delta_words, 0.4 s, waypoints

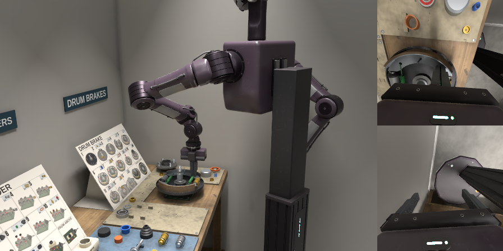R 447 775 1501, 1 100 1, 3 1 -100, 110. L 13 574 1422, 0 100 0, 97 0 -25, 2. Base. Camera 1502, 0 24 97, 100 2 0

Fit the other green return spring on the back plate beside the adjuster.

R right 0 L right 0 open 15 B500500500
